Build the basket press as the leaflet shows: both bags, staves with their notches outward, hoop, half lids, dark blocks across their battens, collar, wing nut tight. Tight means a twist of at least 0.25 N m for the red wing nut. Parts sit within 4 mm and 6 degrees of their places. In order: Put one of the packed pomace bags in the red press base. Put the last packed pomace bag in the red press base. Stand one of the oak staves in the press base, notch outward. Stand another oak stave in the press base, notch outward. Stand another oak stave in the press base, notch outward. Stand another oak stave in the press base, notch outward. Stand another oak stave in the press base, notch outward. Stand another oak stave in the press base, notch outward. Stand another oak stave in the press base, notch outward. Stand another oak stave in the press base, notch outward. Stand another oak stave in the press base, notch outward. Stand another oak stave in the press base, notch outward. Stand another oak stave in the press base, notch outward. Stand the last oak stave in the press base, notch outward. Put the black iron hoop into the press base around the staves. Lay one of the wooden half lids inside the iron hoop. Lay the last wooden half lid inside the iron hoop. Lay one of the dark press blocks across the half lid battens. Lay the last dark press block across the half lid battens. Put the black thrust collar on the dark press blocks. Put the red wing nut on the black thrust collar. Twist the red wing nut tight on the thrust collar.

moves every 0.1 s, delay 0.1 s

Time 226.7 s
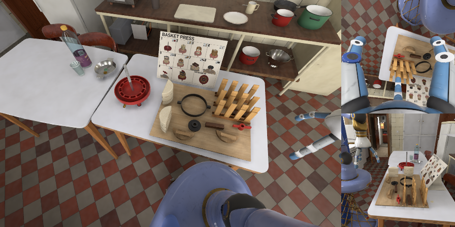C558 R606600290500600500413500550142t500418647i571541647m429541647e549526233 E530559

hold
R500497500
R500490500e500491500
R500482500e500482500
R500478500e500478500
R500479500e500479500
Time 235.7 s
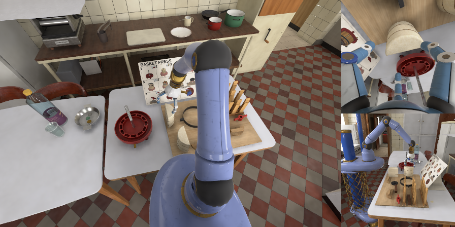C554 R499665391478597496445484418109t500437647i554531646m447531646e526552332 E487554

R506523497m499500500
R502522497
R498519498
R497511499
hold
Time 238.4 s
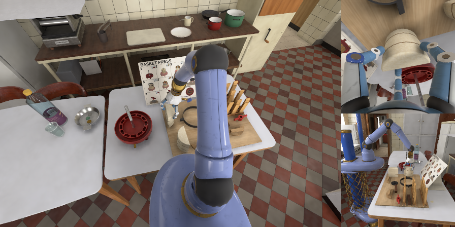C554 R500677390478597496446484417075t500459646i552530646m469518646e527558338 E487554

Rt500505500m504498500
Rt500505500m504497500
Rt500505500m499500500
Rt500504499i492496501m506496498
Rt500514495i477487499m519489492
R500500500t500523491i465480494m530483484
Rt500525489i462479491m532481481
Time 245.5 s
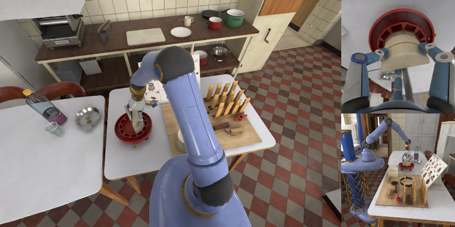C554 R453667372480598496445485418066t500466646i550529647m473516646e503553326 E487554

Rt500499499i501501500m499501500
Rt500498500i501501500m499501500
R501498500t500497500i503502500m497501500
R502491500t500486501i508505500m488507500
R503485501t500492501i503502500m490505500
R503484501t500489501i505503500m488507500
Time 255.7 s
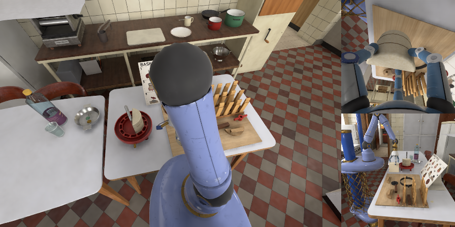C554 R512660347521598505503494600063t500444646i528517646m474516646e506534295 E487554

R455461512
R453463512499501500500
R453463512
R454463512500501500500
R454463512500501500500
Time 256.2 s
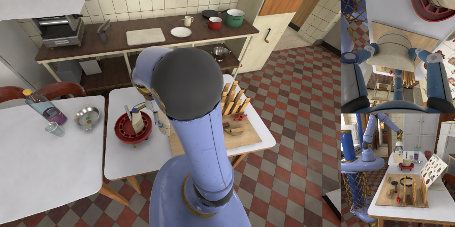C554 R488637353522598504505495600063t500444646i528517646m474516646e506533290 E487554

R454463512500501501500
R454464512500501501500
R453464512
R452469512500501500500
R450474513t500528496i465483482m532483482
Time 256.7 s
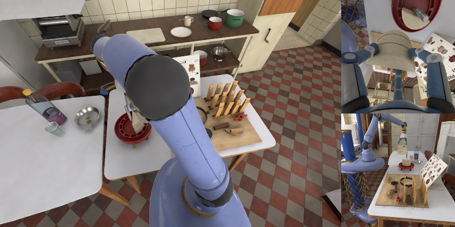C554 R462617360521598504506495600063t500445646i528517646m474516646e495538293 E487554

R448485514500501501500
R447496514
R455508512
R465519509
R479535506501501501500
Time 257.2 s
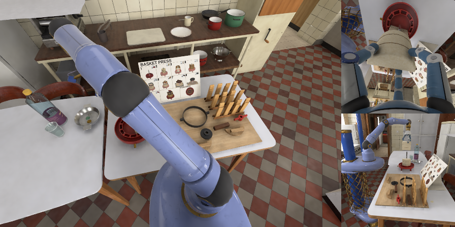C554 R434611366522598503508495600063t500445646i528517646m474517646e477557306 E487554

R489550504
R496557501e489510496
R500558500e489510496
R503551500i464484481
R506543501
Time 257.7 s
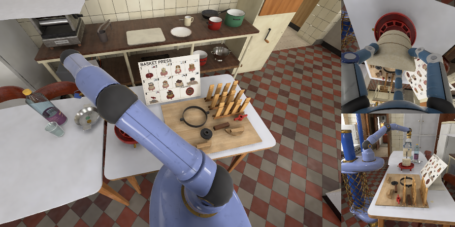C554 R428638368522598503509495599063t500445646i528517647m474517646e469566308 E487554

R511533502
R515523502
R511514501
R504509500
R500505500
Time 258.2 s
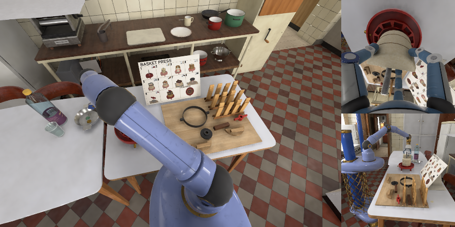C554 R433656369521598503509495599063t500445646i528518647m474517646e468568308 E487554

R500501500
R500499499
R500499499i464484481m532483483
hold
hold
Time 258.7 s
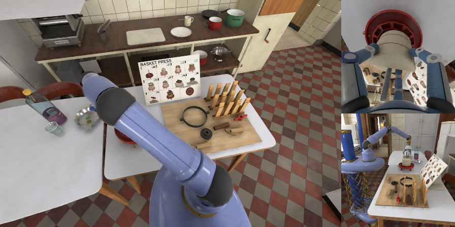C554 R433659369521598504509495599063t500445646i528518647m474517646e468569308 E487554

hold
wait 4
R503499498
R506501497
R505501497499501500500
R503501498i464484481m533483482
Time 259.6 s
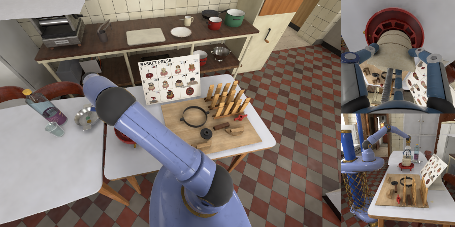C554 R434659369521598503509495599063t500445647i528518647m474517646e468568308 E487554

R502502499500500500500
R501503499
R501506500
R500509500
R500511500
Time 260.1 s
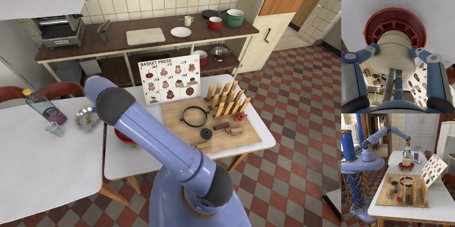C554 R435663368521598503510495599063t500446647i528518647m474517646e468568308 E487554

R500510499t500526496m532484483
R501505499
hold
R500500500i465484482
hold
R500498500
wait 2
Ri464484481m533484482
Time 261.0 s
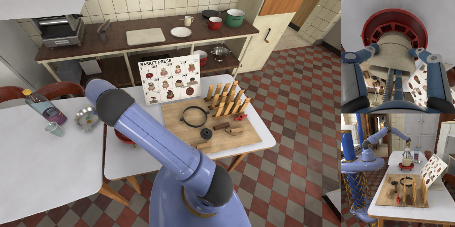C554 R435666368520598503510495599064t500446646i528519646m474518646e467570309 E487554

R500500500t500522497i469485485m529486486
Rt500509500i486494496m513494496
Rt500499500i500500501m500500501
Rt500499500i501501500m499500500
Rt500499500i501501500m499501500
Rt500498500i501501499m499501499
Ri501501500
R501500500i501501500
Ri501501500
R499493500t500495500i510505500m490505500
R497485500t500497500i509503500m491504500
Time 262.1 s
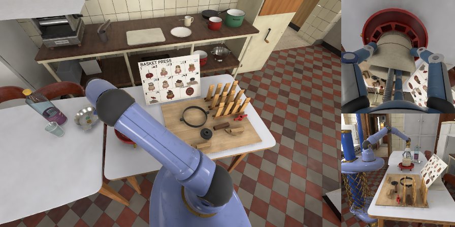C554 R435666368521598503510495599071t500441647i531521647m471519646e467570309 E487554

R496482499t500496500i513506500m485507500
R496483499t500495500i512505500m487507500
R498489500t500497500m490505500
Rt500499500
R500499500t500503500
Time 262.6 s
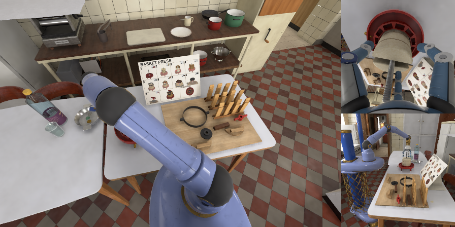C554 R433659368520598503509495599101t500435647i548528647m453528647e468568308 E487554

Rt500504500
Rt500505500m499500500
R500488500t500505500
R500472500t500505500
R500456500t500503500
R501445500
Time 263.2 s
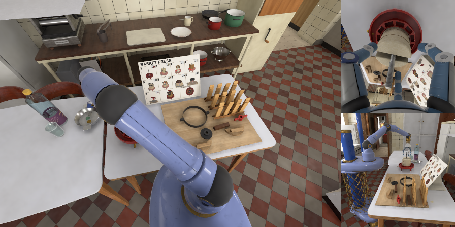C554 R433650368520598503509495599097t500443647i549528647m451528647e470565307 E487554

R506444500500500501500
R514451501t500501500i499499500m501499500
R526471501499498500500t500506500i494497500m506496500
R538493500499497501500t500511500i490494500m510494500
R549506500499497502500t500510500i490494500m510494500
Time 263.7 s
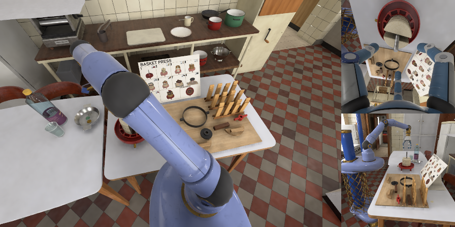C554 R442627368518598503507495600090t500447647i546526647m454526647e479554304 E487554

R558511500499496502500t500509500i490494500m510494500
R561513500498496502500t500511500i490494500m511494500
R562514500498496502500t500512500i489494500m511494500
R561514500499496502500t500512500i489494500m511494500e526485495
R561513500499495502500t500512500i489494500m511494500
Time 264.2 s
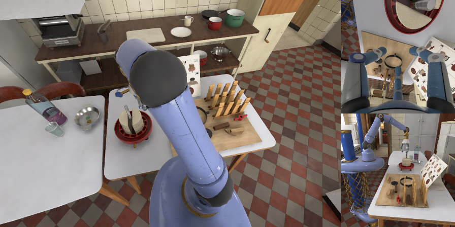C554 R474634368513599502500498600054t500464647i530517647m470517647e496540300 E487554

R561513500499495502500t500512500i490494500m510494500
R563513500499496502500t500505498i493496497m507496497
R562513500499496502500t500501500i498499500m501499500
R561514500499496502500t500501499i498499499m502499499
R561514500499496501500t500510497i488493495m511494495
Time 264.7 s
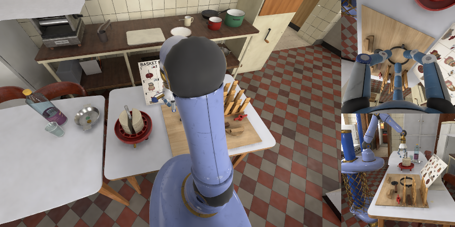C554 R508642368507600501491499600030t500475646i519511646m481511646e510535300 E487554

R562514500499496501500t500500501i500500501m500500501
R562514500499496502500t500498501i501500501m499501501
R562514500499496502500t500504499i494496498m506497498
R560514500500495502500t500500501i501500500m499500500
R557513500500495502500t500504499i495497498m505497498e519508520
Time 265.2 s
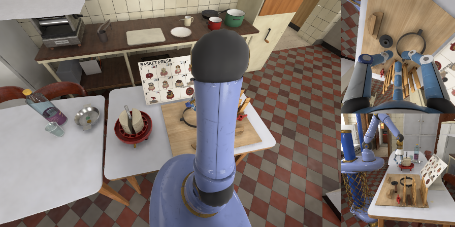C554 R542651368503600500483500599017t500481645i513507645m487508644e521535308 E487554

R547511500500497501500t500498501i506504502m495503502
R534508500500498501500t500499501m496503502
R518503500i505503502
R506501500
R500500500
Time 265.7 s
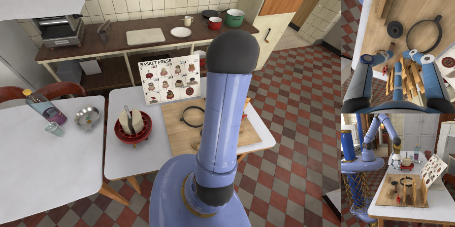C554 R561655368500600500479500598025t500479647i518510646m483510646e530539316 E487554

hold
hold
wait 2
R499500501
hold
hold
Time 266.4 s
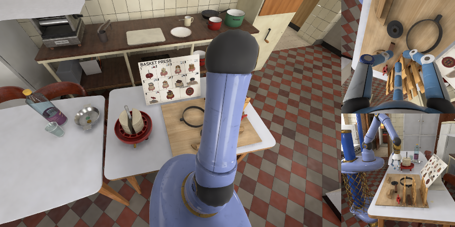C554 R561655368500600500479500598025t500479647i518510646m482511646e530539316 E487554

hold
B502498500
B508490499
B517478498
B526468498
B531462498
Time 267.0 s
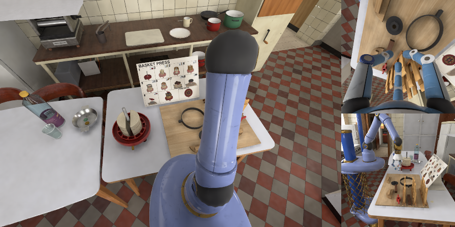C554 R561655369500600500479500598025t500479647i518510646m482511646e530539316 E487554

B531462497
B527466497
B521474498
B511485499
hold
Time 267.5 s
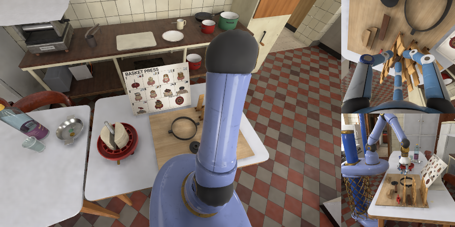C554 R561655368500600500479500598025t500479647i518510646m482511646e529539315 E487554

hold
hold
hold
hold
hold
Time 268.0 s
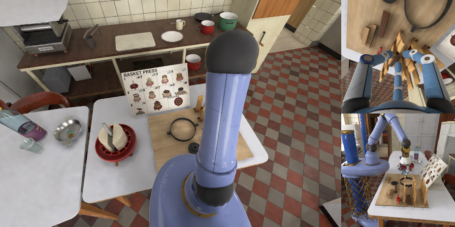C554 R561655368500600500479500598025t500479647i518510646m482511646e530539316 E487554

hold
hold
R496500501500499500500
R492500501500498500500
R494504501
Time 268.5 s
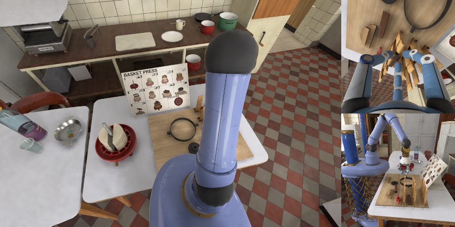C554 R560655369500600500478500597025t500479647i518510646m482511646e530539316 E487554

R499507500
R500507500
R500504500
hold
R500500500
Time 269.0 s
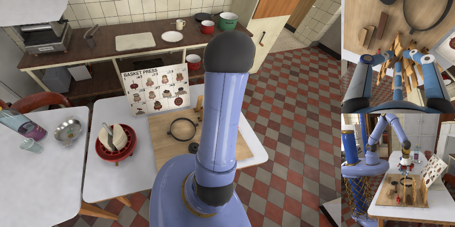C554 R559658369500600500477500597025t500479647i518510646m482511646e529540317 E487554

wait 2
R499509501
R498518503
R498521503500501500500
R499518501
R500511499500500500500
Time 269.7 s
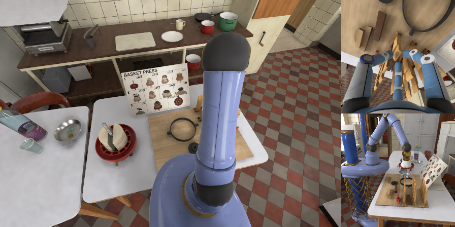C554 R558664370500600500478500597025t500479647i518510646m482511646e530543322 E487554

hold
hold
Rt500503500i498499500m501499500
Rt500506500i496498500m503498500
hold
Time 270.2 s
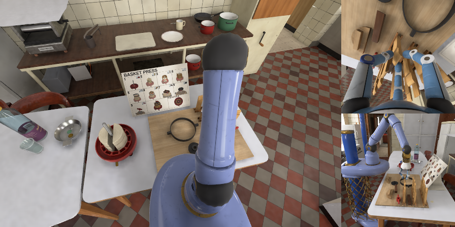C554 R558667370500600500478500597023t500481647i517510647m483510646e530544324 E487554

Rt500506500i496498500m503498500
Rt500506500i496497500m503498500
Rt500501499i496497500m504498500
Rt500504498i496497498m504497498
Rt500509495i490494494m510493494
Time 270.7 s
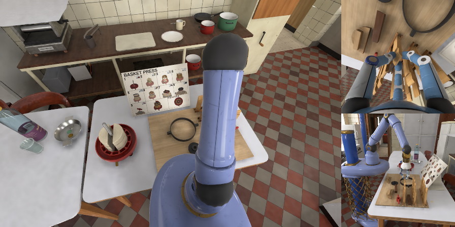C554 R558667370500600500478500597014t500486647i513508647m487509647e530544323 E487554

Rt500515492i485491490m514491491
Rt500515492i487490491m512491492
Rt500516492i491490493m509490494
Ri493489494m507490494
Rt500515493
Ri494489494m506489494
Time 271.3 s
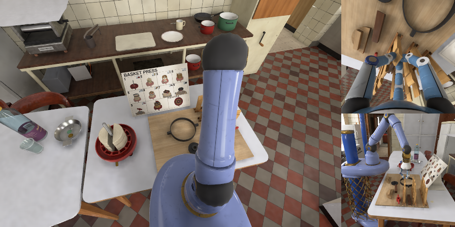C554 R558667370500600500478500597005t500488646i506507644m493507644e530544324 E487554

hold
R500498500
R500486500t500515492i494488495m505489495
R498473500500499500500
R491466499500495500500
R480466499500490500500i490491492m510492493
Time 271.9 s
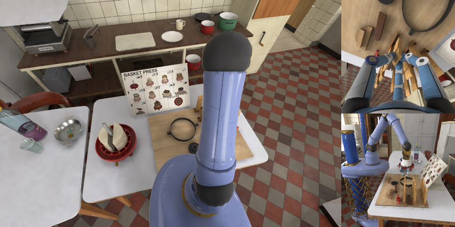C554 R557659370500600500476500597005t500487647i506506644m492506644e529541320 E487554

R465474497500482500500
R451484495500475499500
R444490494500472499500
R442493494499471500500
R442494494499471500500
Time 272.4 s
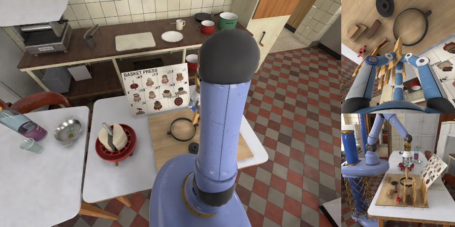C554 R533648367502600501438500579005t500487647i505507644m493507644e524534306 E487554

R441495494500471500500
R441494493500471500500
R442494494500471500500
R442494494499470500500
R442495494499470499500
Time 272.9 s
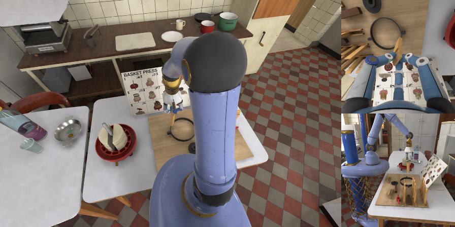C554 R501645364503600502405502533005t500487647i505507644m493507643e517533301 E487554

R442495494500471500500e481505501
R442494493499471500500
R441494493499471500500
R442495494500471500500i492490493m509491493
R443495494500471500500
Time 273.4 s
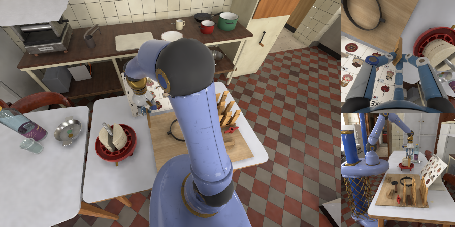C554 R468642360504600502403504476005t500487647i505507644m493507643e507536303 E487554

R444495493499472500500
R450497493499476500500
R458501492500481500500
R470509490500489500500
R482516489
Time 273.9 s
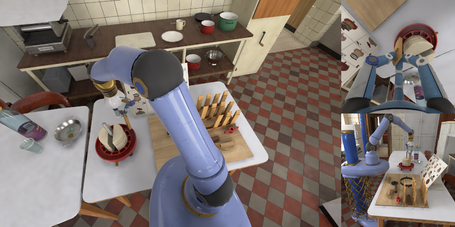C554 R441641356505600502423505436005t500487647i505507644m493507643e495544307 E487554

R492515494500499501500
R498511498
R501507500
R501503500
R500501500
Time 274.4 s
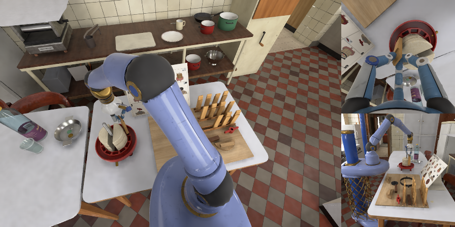C554 R437648354504600502424505435005t500487647i505507644m493507643e491547309 E487554

Ri493489493m509490493
hold
R501500500
hold
hold
hold
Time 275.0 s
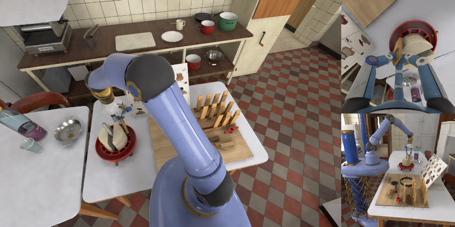C554 R438648354504600502424505435005t500487647i506507644m493507643e491547309 E487554

hold
hold
R501500500
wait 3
R500500500501500500500
R499502499501500499500
R499504498502500499500
R498505498
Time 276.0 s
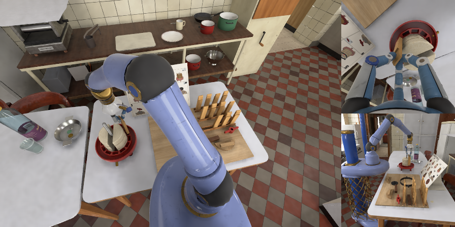C554 R438649354505600503424506435005t500487647i506507644m493507643e491547309 E487554

R499505499501500500500
R500505500501500499500i493488494m508489494
R500505500
R499505499
R500505499
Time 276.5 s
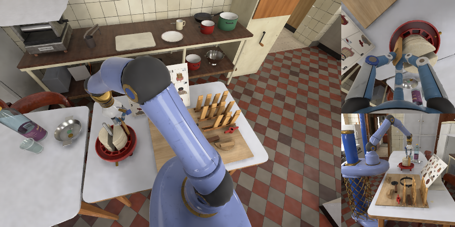C554 R437652353506600506424508435005t500487647i506506644m493506644e489548308 E487554

R500500500
hold
R500500500
hold
hold
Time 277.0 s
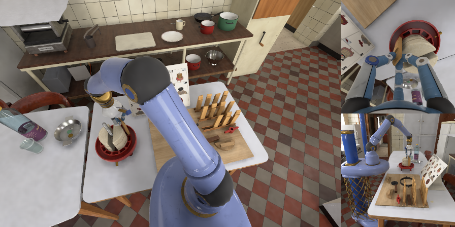C554 R437652353506600506424508435005t500487647i506506644m493506644e489548308 E487554

hold
R500498500
R500496500
R500496500
R500496500500500501500
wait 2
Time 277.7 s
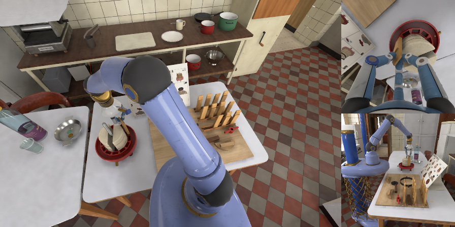C554 R437650353505600506424508435005t500487647i506506644m493506644e490547308 E487554

hold
R500500500
R499501500
R498503500
R499504500
R500505500499500501500t500516491i494488494m507489493
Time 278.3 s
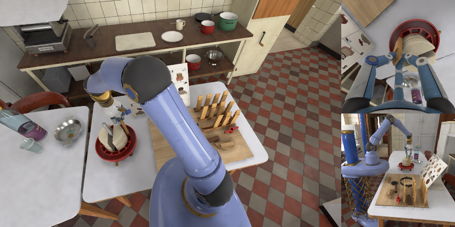C554 R436651353505600506424508435005t500487647i506506644m493506644e489547308 E487554

R500505500
R500505500500500500500
R500506500
R500505500
R501505500t500515492i490492492m509492493
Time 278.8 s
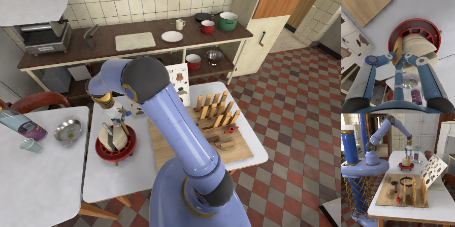C554 R436654353505600505424507435005t500487647i506506644m493506644e489549309 E487554

R501505500
R500505500
R500504500
hold
hold
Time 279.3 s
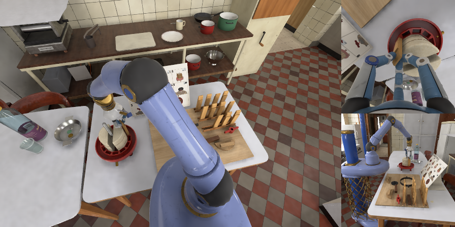C554 R436657353505600505424507435005t500487647i506507644m493507643e488550310 E487554

hold
Rt500508497i495495497m505496497
Rt500499500i499500500m501500500
Ri501500500m499500500
Rt500499500i501501500m499501500
Rt500499499i502501499m498501499
Rt500498500i502501500m497501500
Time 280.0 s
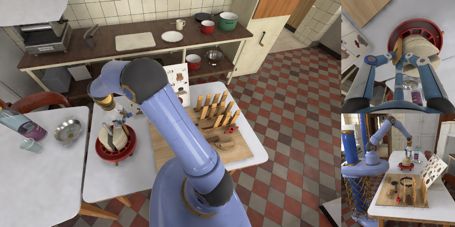C554 R436657353505600505424507435009t500484647i507508644m492508644e488550310 E487554

Rt500497499i503501500
hold
Ri505501501m497501501
Ri505501502m496501502
Ri505500502m495501502
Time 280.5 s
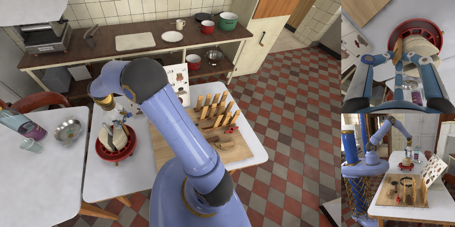C554 R436657353505600505424507435016t500481646i512509645m489509644e488550310 E487554

hold
Ri502500501
hold
hold
R500486500i501500500
R501473501m499500501
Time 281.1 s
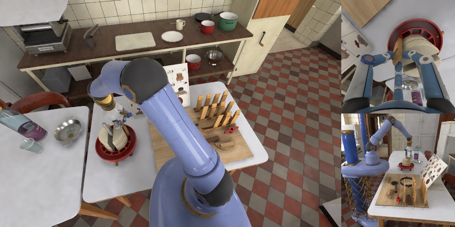C554 R436656353505600505424507435021t500481646i516509647m485510646e488550310 E487554

R509469504500504500500
R518472509500509500500t500498500i502501500m498501500
R531483516500516501500m498501500
R543494522500523502500
R549502525500526502500
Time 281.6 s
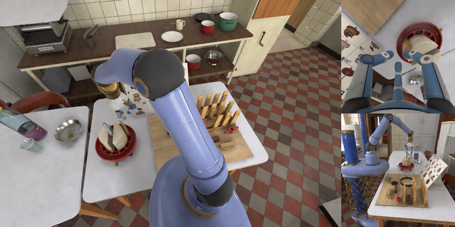C554 R447643358504600505413506450025t500480646i517510646m482510647e496543307 E487554

R551505526500527501500
R552507526500527501500
R552507526501527501500
R552506526501527501500
R553506526500527501500
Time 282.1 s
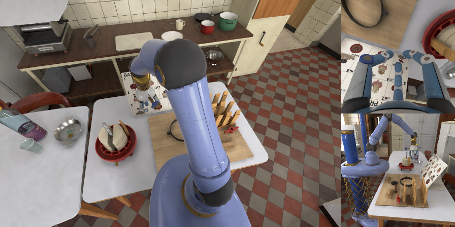C554 R475647373502600503400502500025t500479646i518510647m482511647e505540310 E487554

R553507526500527501500e509504512
R551507526500527501500
R551507525500527501500
R552507525500527500500
R552507526500527500500
